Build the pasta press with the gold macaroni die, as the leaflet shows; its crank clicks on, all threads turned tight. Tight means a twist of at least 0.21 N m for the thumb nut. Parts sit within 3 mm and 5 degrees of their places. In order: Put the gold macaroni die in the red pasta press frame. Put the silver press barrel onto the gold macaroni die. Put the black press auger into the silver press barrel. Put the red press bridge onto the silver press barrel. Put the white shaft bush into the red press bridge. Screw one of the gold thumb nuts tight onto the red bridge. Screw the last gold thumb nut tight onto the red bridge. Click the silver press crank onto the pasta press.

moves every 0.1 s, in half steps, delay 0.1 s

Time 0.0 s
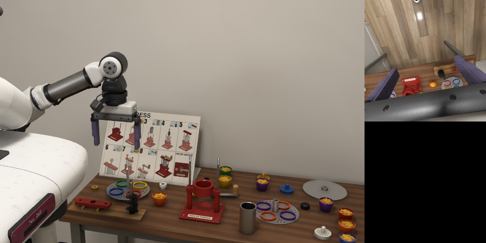C519 R461623545500600500402500521110e382608548

hold
R500496500
R500486500e500486500
R500470500e500470500
R500456500e500458500
R500448500e503454499
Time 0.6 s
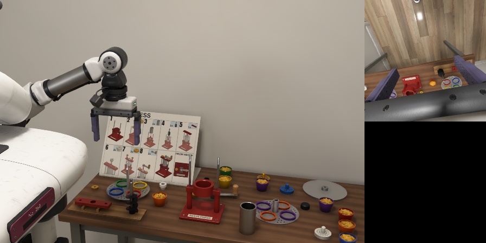C519 R461618545500600500402500521110e382605548

R500448500e503454499
R500454500e501456498
R500462500e498460499
R500464500e499460502
R500460500e499458502
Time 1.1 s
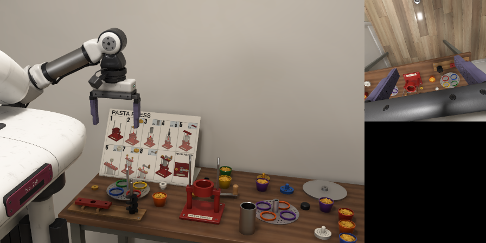C519 R461606545500600500402500521110e382593548

R500456500e500456500
R500456500e501456498
R500458500e500458500
R500462500e499460502
R500470500e497462503
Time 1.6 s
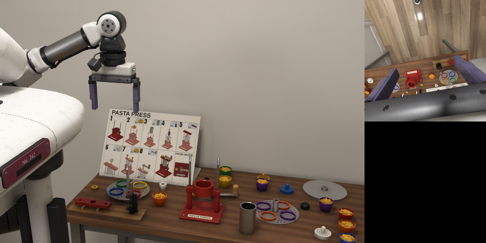C519 R461595545500600500402500521110e382582548

R500482500e497476503
Re497492501
hold
hold
hold
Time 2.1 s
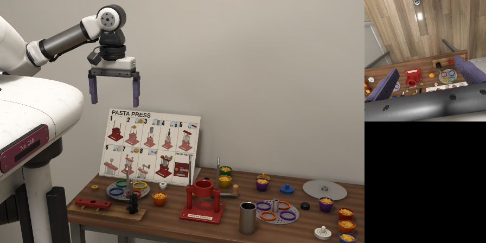C519 R461592545500600500402500521110e382577548

hold
R500500500 B502499500
B508495500
B516490500
B525484500
B533479500
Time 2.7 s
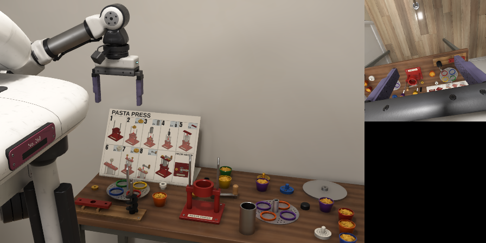C519 R464591548500600500402500521110e384577551

B539475500
B545472499
B550468499
B555465500
B558464500
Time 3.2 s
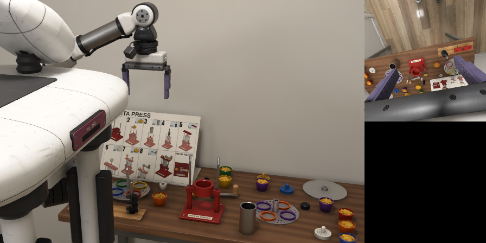C519 R483591567500600500402500521110e402577568

B560463500
B560462499
B560462500
B558463500
B556465500
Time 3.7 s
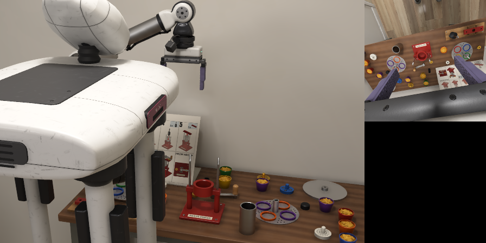C519 R510592594500600500402500521110e429577595

B552467499
B547471499
B541474500
B534478500
B527483500
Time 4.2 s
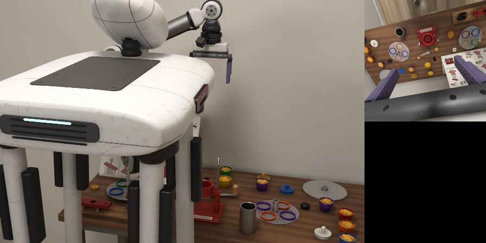C519 R531592615500600500402500522110e451577617

B519488500
B511493500
hold
hold
hold
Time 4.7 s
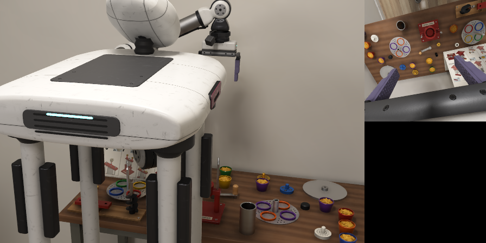C519 R537592621500600500402500522110e459577624

hold
hold
R509510510500500500460
R517522521500500500460
R530544535500500500460
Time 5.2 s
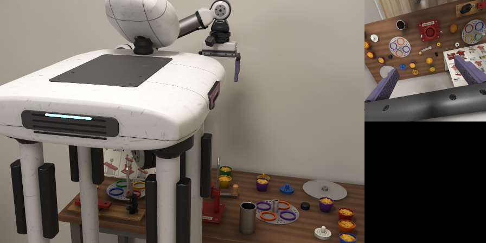C519 R538593622500600500402500522110e459577624

R541564546
R548580554500502500460
R551590558500502500460
R552594560501502498461e530540531
R554594561
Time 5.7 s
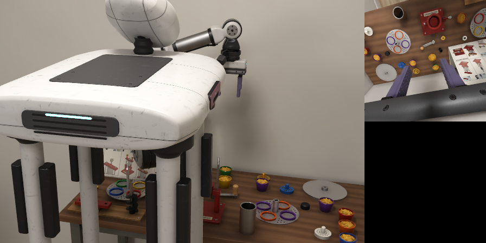C519 R550612635500600499403500523051e465585632

R552594560
R553596558
R552598560
R552596560501502498500
R552596560
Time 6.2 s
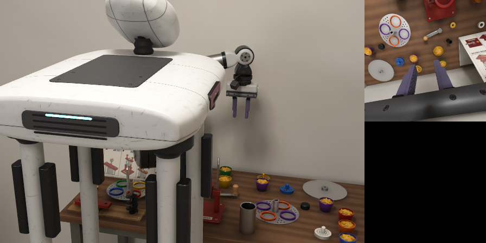C519 R563637651500600500403500523033e475597639

R553596558
R552596560
R550596559
R550598559500502500500
R551598558
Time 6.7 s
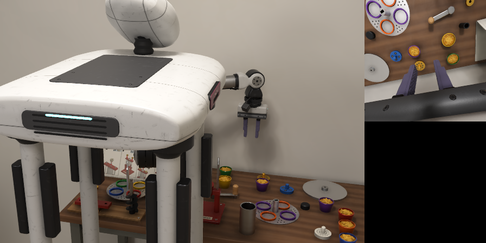C519 R577663666500600499403500524033e488611644

R551600558
R549600557
R547600556503502499500
R546600553
R542594547
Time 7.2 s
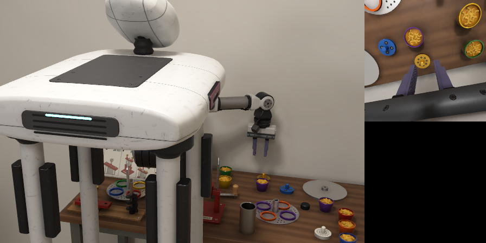C519 R590689680499600499403500526033e506625644

R535584540
R523564528
R512544516
R506520507
R501506503501500498500
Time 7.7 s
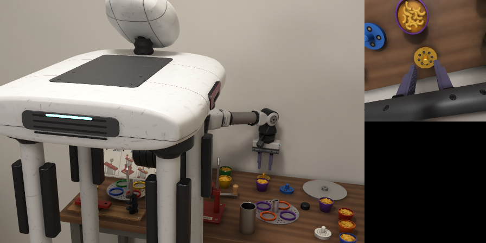C519 R596707688499600500403500526033e521636639

hold
hold
R499516497
R498532495
R498538495
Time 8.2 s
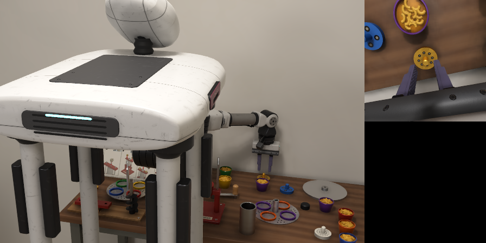C519 R596709687500600500403500526033e521637639

R499532497501500498466
R499520497
R498510499
hold
hold
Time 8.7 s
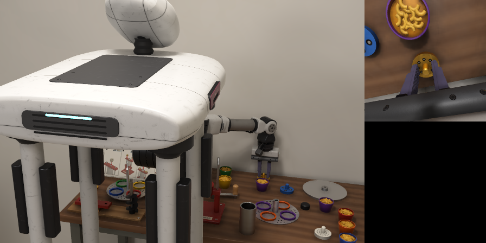C519 R595715687501600500403501526018e520641639

hold
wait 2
R500480500
R498456499500496500500
R495424496500486500500
R488402488499474502500
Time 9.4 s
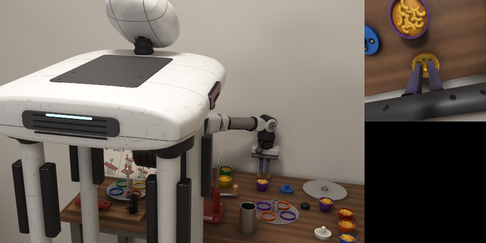C519 R595711687501600500403501525013e519639640

R478388475500468500500
R466388463500464500500
R453392453499462502500
R447396446497462501500
R441404441498464499500
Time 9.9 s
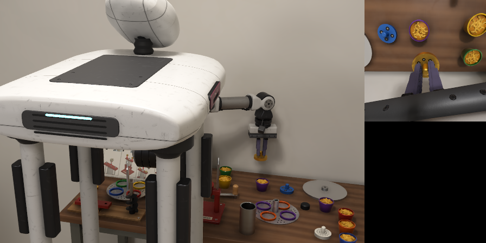C519 R588684679500600501400500497013e505624644

R436410437498464499500
R432416431499462502500
R431420428499462502500
R429424427497462501500
R428426426498462499500
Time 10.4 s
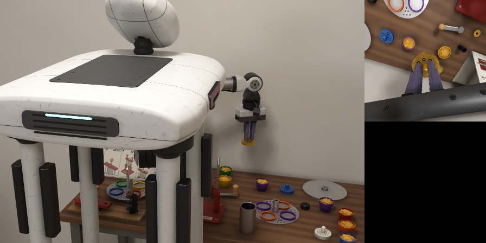C519 R572661663500600501407500464013e484609644

R425430423498462499500
R422436419497464501500
R419448416497464501500
R417460415499462502500
R416484413500462500500
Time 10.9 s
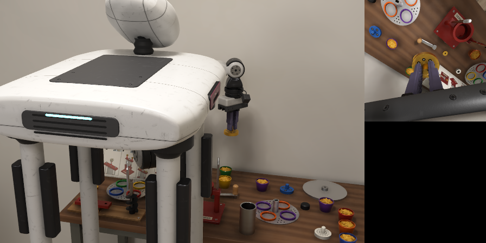C519 R552644642500600500424500435013e462597637

R419512416498464499500e420518473
R429550427498464499500e430544486
R443582442497462501500
R460606458497462501500
R474614469498464499500
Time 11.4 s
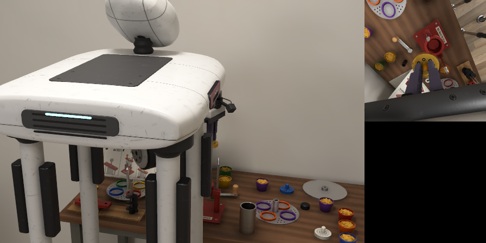C519 R533652623500600501450501413013e443599630

R484608482498466499500
R491594490500472500500
R497570497500482500500
R499546497501490498500
R500522500
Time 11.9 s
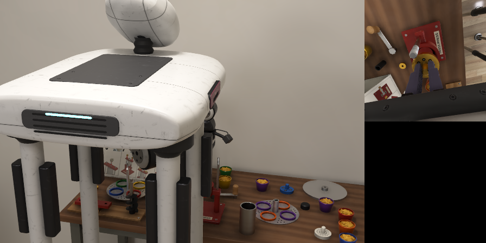C519 R529678618500600500475500403013e440607631

hold
R500498500
hold
R500500500
R500508500
R500518500
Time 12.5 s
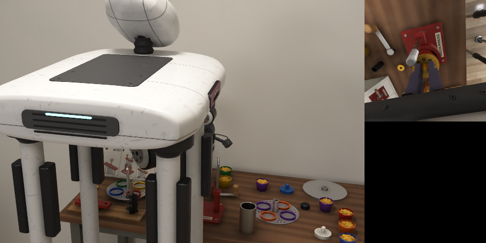C519 R528681618501600500477500403013e440608631

R500522500
R500522500499500502500
R500522500
R500524500
R500524500
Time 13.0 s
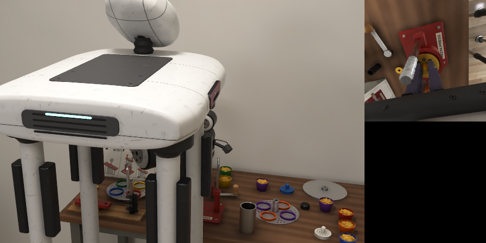C519 R528687618500600500477500403013e441611632

R498522499
R500514500
hold
hold
R500502500500500500510
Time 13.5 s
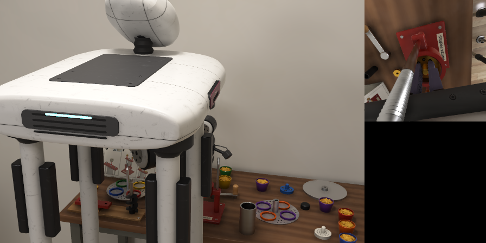C519 R528692618500600500477500403013e442613633

R500502500500500500509
hold
hold
hold
hold
R500496500
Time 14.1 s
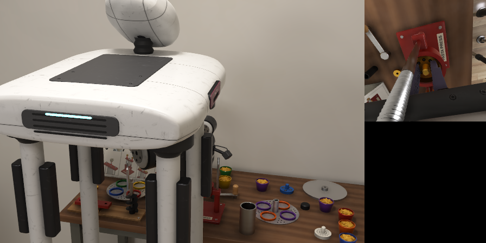C519 R528692618500600500477500403022e442613633

R500478500
R500454500500500500540
R501422498500500500540
R503396497500500500540
R510378491500500500540
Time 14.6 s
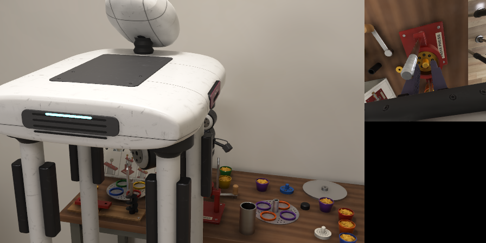C519 R529683618500600500477500403022e441608631

R523376482500500500540
R543392467500500500538e548470515
R561416451e579486535
R579458435e611494547
R592500425e638504550
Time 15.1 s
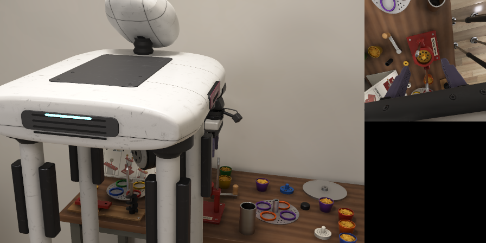C519 R537654611501600501477501403064e449598632

R596538422e643508542
R589564428
R572590440
R555606454
R535612470
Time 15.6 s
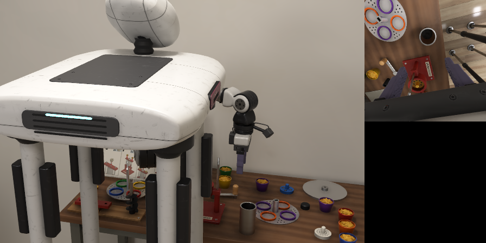C519 R560665593500600500477500403075e484598641

R521608483
R509584491
R503556497
R501528498
hold
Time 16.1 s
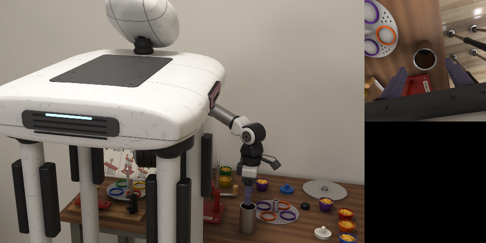C519 R565688588500600500477500403075e497608643

hold
hold
R501514503
R501532503
R502546501
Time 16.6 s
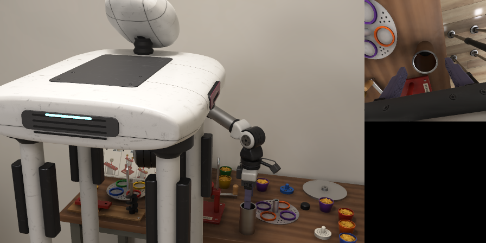C519 R565692588501600500477500403075e497609643

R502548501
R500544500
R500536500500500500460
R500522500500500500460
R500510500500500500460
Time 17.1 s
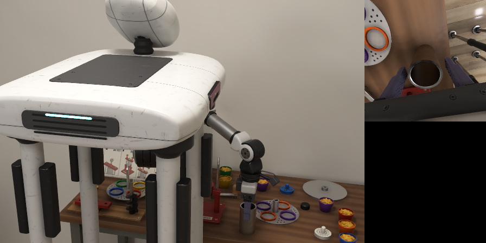C519 R565703588500600500477500403075e500615644

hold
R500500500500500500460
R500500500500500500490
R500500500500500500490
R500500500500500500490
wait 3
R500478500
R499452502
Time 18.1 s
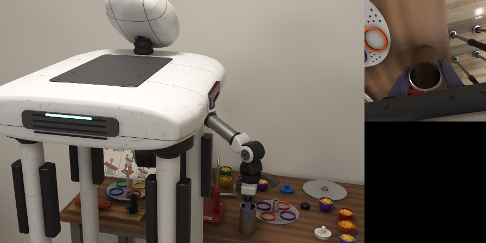C519 R565703588500600500477500403055e500616644

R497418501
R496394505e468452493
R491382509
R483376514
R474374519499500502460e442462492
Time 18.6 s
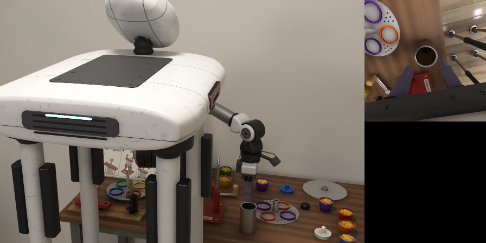C519 R564682589501600500477500403046e493605642

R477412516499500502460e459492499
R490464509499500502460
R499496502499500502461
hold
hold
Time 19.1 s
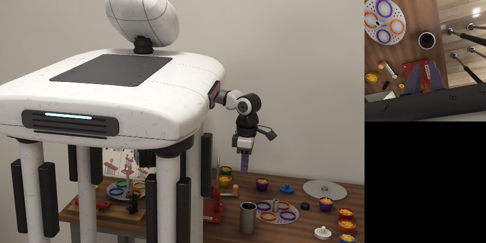C519 R561664592500600500477500403010e485601642

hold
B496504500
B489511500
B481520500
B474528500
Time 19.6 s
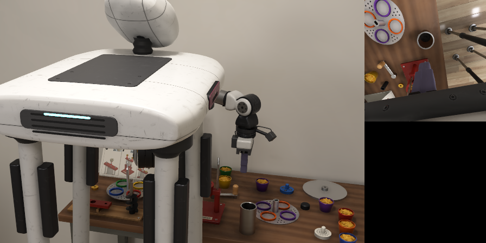C519 R559664591500600499477499403000e483601640

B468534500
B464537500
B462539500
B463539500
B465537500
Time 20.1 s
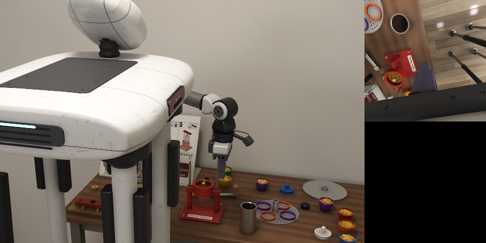C519 R538664578500600500477500403000e462601628

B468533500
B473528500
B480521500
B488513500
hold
